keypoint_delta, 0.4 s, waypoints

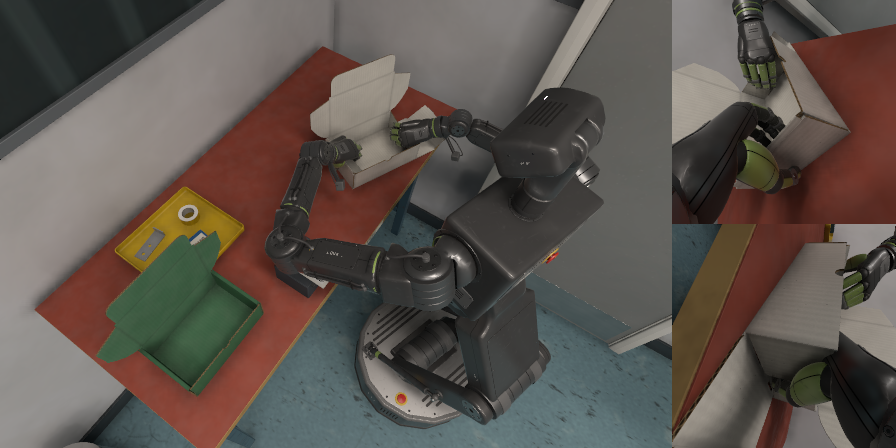R 235 1067 972, -38 64 67, -87 1 -50, 0, tips 16 39 124, 20 52 125, 4 51 126, -13 50 122, -27 50 110. L 55 1049 840, -7 94 35, -85 13 -52, 49, tips 15 -22 125, 21 -86 125, 4 -86 125, -12 -79 122, -27 -69 109. Base. Camera 1969, 3 86 51, 100 -3 0

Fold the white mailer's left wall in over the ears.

R503511502496496501496496501t502521491i499488495m501493497r501497498l500499500 L499520479485473556478471543t500494499i500501500m500501500r500500500l500508500 B500500500
